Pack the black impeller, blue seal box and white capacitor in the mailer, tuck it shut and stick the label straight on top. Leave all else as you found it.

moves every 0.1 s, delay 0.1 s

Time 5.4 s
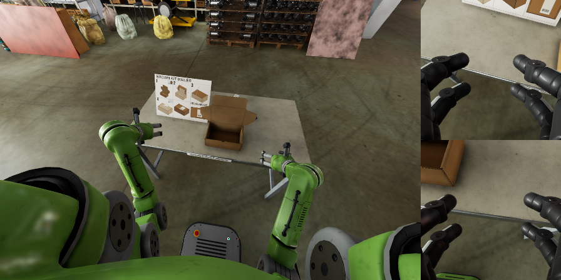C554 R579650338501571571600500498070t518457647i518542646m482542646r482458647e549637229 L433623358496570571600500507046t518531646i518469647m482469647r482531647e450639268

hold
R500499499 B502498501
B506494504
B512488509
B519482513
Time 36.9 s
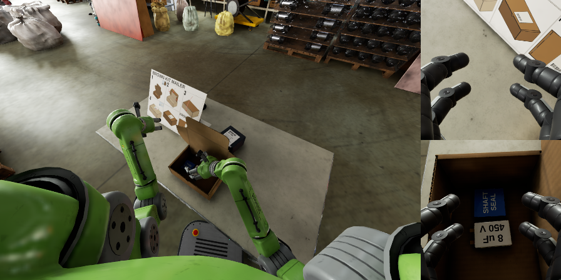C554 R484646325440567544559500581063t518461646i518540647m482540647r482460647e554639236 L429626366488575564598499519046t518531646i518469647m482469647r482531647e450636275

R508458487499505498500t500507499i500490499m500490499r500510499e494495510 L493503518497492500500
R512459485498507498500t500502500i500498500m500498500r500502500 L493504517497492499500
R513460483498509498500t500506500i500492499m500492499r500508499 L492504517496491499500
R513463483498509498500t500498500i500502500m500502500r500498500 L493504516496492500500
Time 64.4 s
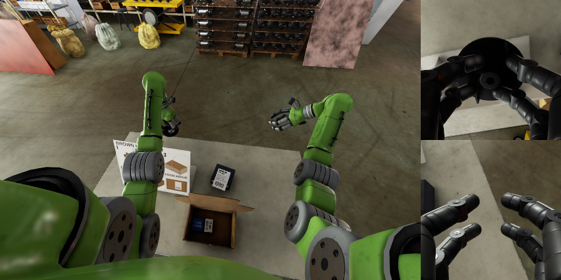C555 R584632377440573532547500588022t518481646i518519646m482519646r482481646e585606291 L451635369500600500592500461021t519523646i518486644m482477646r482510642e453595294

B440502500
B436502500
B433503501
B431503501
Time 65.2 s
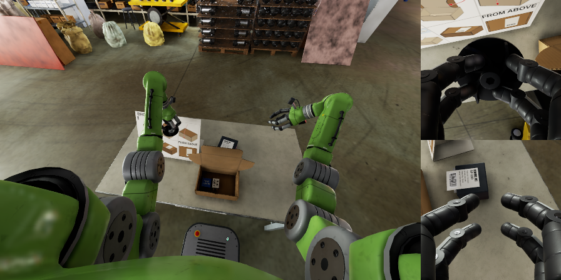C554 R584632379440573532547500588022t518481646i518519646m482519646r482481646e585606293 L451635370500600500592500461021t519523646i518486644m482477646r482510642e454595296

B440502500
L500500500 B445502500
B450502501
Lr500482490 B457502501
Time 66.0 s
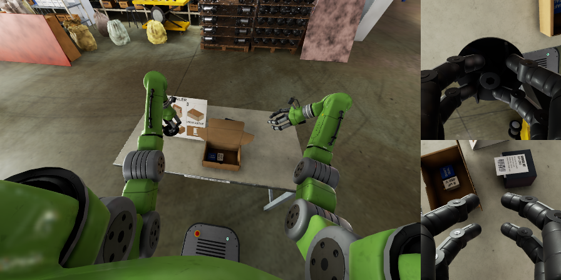C554 R585632379440573532547500588022t518481646i518519646m482519646r482481646e585606295 L451635371500600500592500461021t519523646i518486644m482477646r482510642e454595298

hold
hold
hold
hold
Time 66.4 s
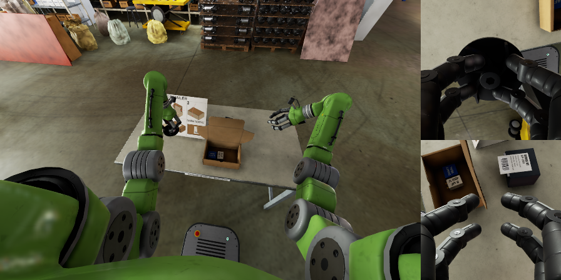C554 R584633379440573532547500588022t518481646i518519646m482519646r482481646e585605294 L451635371500600500592500461021t519523646i518486644m482477646r482510642e454595297

Li500514495r500482489
hold
hold
hold
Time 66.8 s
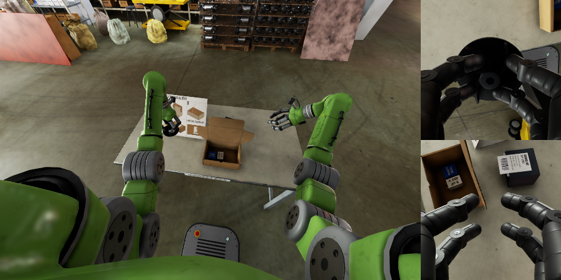C554 R584632378440573532547500588022t518481646i518519646m482519646r482481646e585606293 L451635370500600500592500461021t519522646i518485645m482477646r482510642e453595296

hold
hold
R499500498 L499501499
R499504497e500505501 L499504497r500483490e500506501
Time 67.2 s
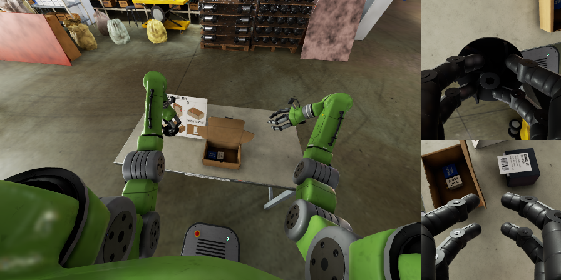C554 R584632378440573532547500588022t518481646i518519646m482519646r482481646e585606293 L451635370500600500592500461021t519522646i518485645m482477646r482510642e453595296

R500511498e501512502 L499511497e500512502
R500517498e501518502 L500518498e500518502
R499522499e500520501 L500522500e500522502
R499526500e500522501 L500525500e500524502
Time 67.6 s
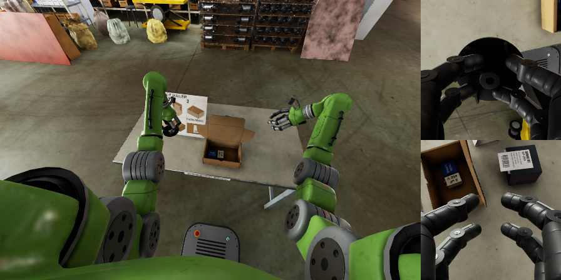C554 R585632379440573532547500588022t518481646i518519646m482519646r482481646e585606293 L451635370500600500592500461021t519522646i518485645m482477646r482510642e454595296

R499525499e500522501 L500524499e500524502
R500520498e500521501 L499521498e500522501
R500518498e501520501 L499519498e500521502
R499520498e500521502 L499521498e500522502
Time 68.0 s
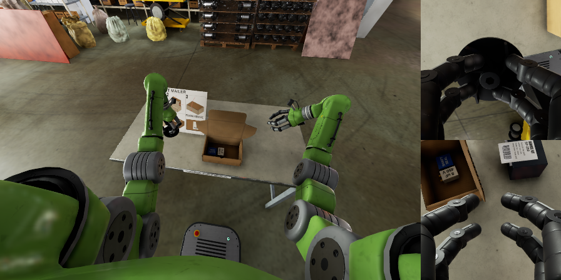C554 R584634378440573532547500588022t518481646i518519646m482519646r482481646e585606292 L451637370500600500592500461021t519522646i518485645m482477646r482510642e453596296

R499521499e500521502 L500521499e500521502
R499520499e500520502 L500519500e500520502
R499520499e500520501 L499519500e500521502
R500520499e500520501 L499520499e500521502
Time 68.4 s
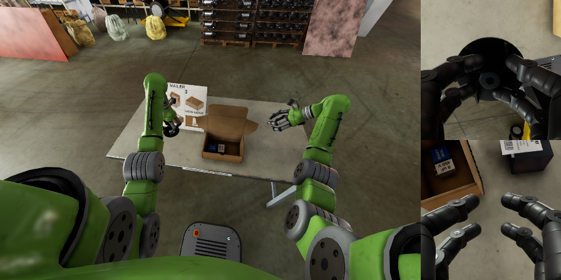C554 R584634379440573532547500588022t518481646i518519646m482519646r482481646e585606293 L451636370500600500592500461021t519522646i518485645m482477646r482510642e454596296

R500520499e501520501 L500520498e500521501
R499519498e500520501 L500520498e500521501
R499518498e500519501 L499518499e500520502
R499513499e501517502 L499514499e500516503
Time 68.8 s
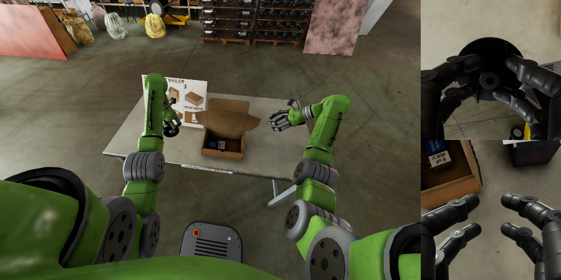C554 R584634378440573532547500588022t518481646i518519646m482519646r482481646e585606293 L451637370500600500592500461021t519522646i518485645m482477646r482510642e453596296

R500507499e501511502 L500507499e500510502
hold
hold
hold
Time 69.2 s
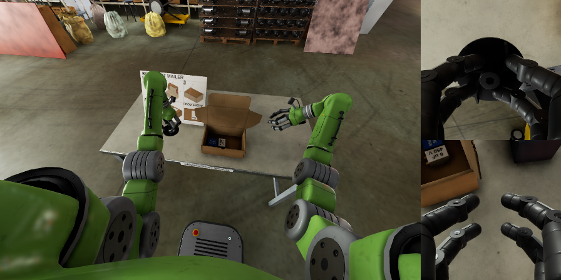C554 R584632378440573532547500588022t518481646i518519646m482519646r482481646e585606293 L451635370500600500592500461021t519522646i518485645m482477646r482510642e453595296

hold
R499500499
L509501499500503500500
L528503498500510500500
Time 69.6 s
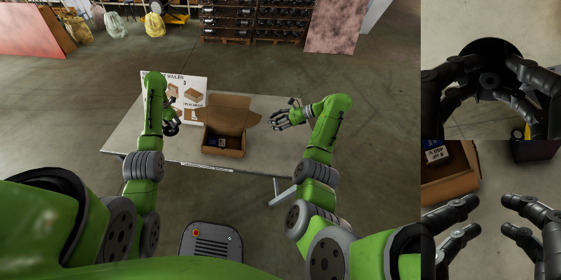C554 R584633378440573532547500588022t518481646i518519646m482519646r482481646e585606293 L451635370500600500592500461021t519522646i518485645m482477646r482510642e454595296

L544504497500515500500
L550504496500516500500
L550504497500517500500
L548504497500517499500
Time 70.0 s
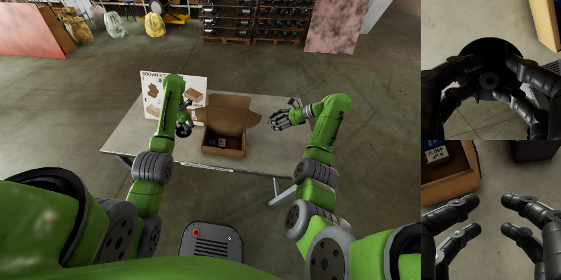C554 R584633378440573532547500588022t518481646i518519646m482519646r482481646e585606293 L470637369499600500581500442021t519522646i518485645m482477646r482510642e460596296

L548505497500516499500
L548505497500516499500
L548505497500517499500
L548504497501517499500i500514495
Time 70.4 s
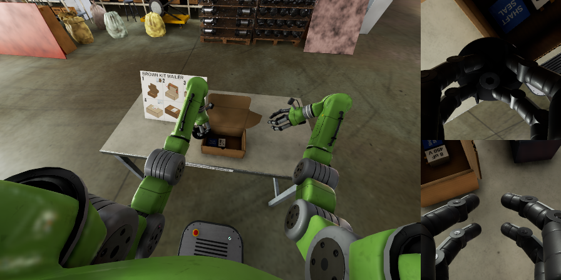C554 R584633378440573532547500588022t518481646i518519646m482519646r482481646e585606293 L492640369499600499564500423021t519522646i518485645m482477646r482510642e468597297

L548504497501517499500
L548504497500516499500
Re500498501 L548504497500516499500e525502510
L548504497501517499500
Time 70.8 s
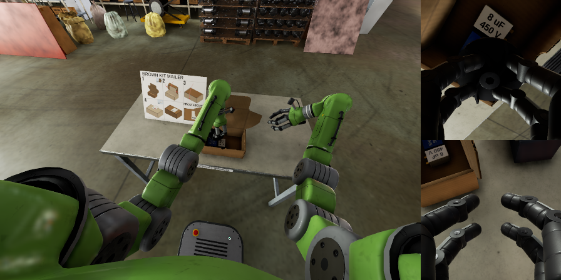C554 R584633378440573532547500588022t518481646i518519646m482519646r482481646e585606293 L513642368499600499543500410021t519522646i518485645m482477646r482510642e478596300

L548504497501517499500
L548504497500516499500
L538503497500513499500t500479492i499513495
L518500498501507499500
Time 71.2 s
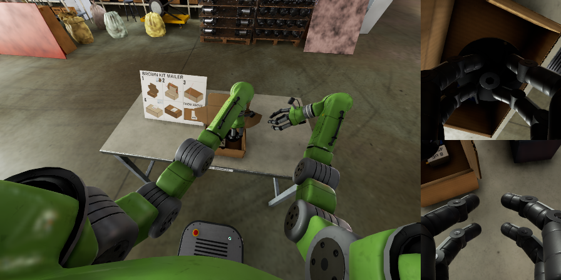C554 R584632378440573532547500588022t518481646i518519646m482519646r482481646e585605293 L534644367499600499519499402021t519522646i518485645m482477646r482510642e490594304

hold
L497499499
hold
Lt500480492m500529488
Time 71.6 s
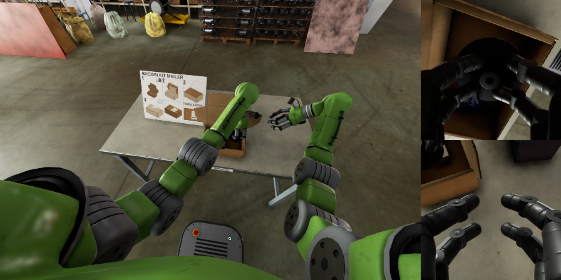C554 R584632378440573532547500588022t518481646i518519646m482519646r482481646e585605293 L537644367500600500515500401021t519522646i518485645m482477646r482510642e493594304

hold
L499500500
hold
hold
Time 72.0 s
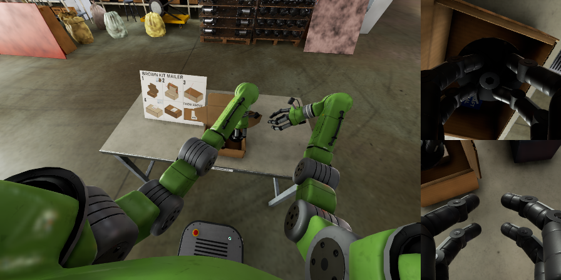C554 R584632378439573532547500588022t518481646i518519646m482519646r482481646e584605293 L537644367500600500516500401021t519522646i518485645m482476646r482510642e492594304

hold
L499512500
L499526501
L498532502
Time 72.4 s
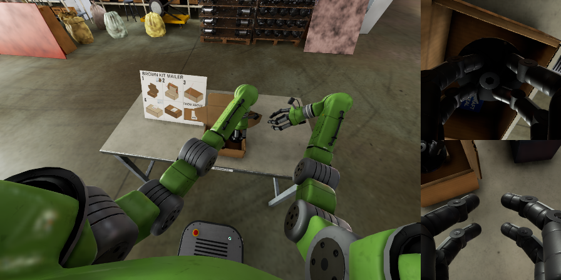C554 R584632378440573532547500588022t518481646i518519646m482519646r482481646e585605293 L537648367500600500516500401021t519522646i518485645m482476646r482510642e493595305

L499530502
L499527501
L499523500501500499500
L499519500
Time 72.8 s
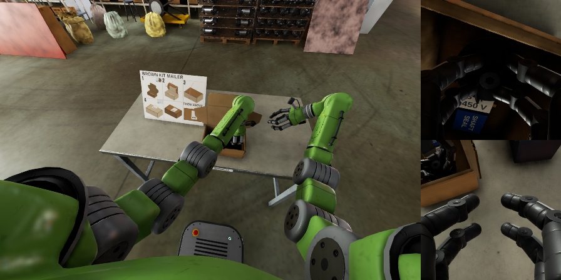C554 R584632378440573532547500588022t518481646i518519646m482519646r482481646e584605293 L537661368500600499516499401021t519522646i518485645m482476646r482510642e492600305

L498517499
L499515499
L499514499t499485495i500510497m500523492r500487493
L499508499t500495499i500503499m500508498r500495498
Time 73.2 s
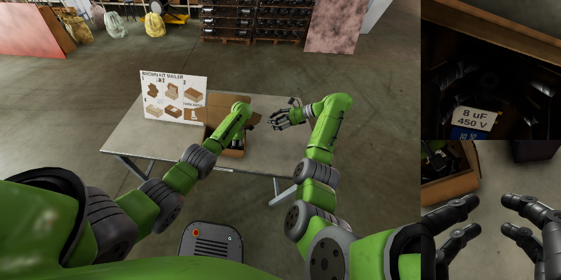C554 R584632378440573532547500588022t518481646i518519646m482519646r482481646e585605293 L537669369500600500516500401021t519522646i518485645m482476646r482510642e492603305

Lt500501500i500499500m500499500r500501500
L498501498t500501500r500501500
Lt500501499i500498500m500498500r500502500
Lt500502499i500497500m500498500r500503500
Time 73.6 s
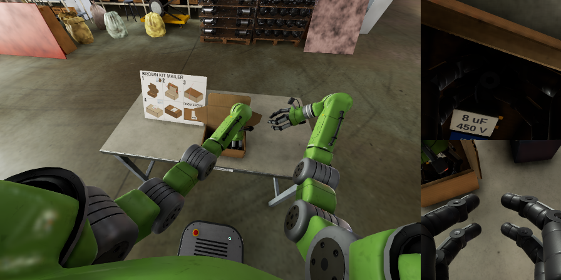C554 R584632379440573532547500588022t518481646i518519646m482519646r482481646e585605293 L537670369500600500516500401025t519525646i518484645m482474646r482511642e492604305

Lt500505500i500492501m500495500r500509502
Lt500505500i500487501m500494500r500516503
Lt499503501i500486502m500493501r500514504
Li500493501m500494501
Lm500495502r500504502
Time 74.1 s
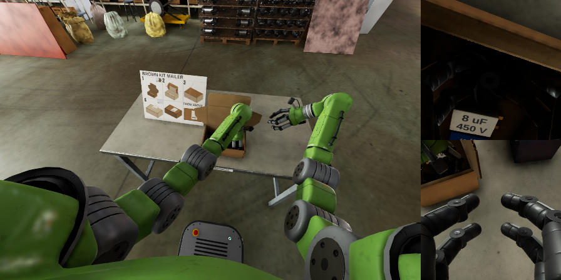C554 R584632379439573532547500588022t518481646i518519646m482519646r482481646e585605293 L537670369500600500516500401040t519529646i518473646m482471646r482524645e492604305

Lm500496501r500502501
hold
Lr500502501
Li500501500
R497499500 L499498498m500497501r500502501
R488497502500501500500 L499485498r500503501e501497500
R480496504500502499500 L498470498m500501500r500502500e501494502
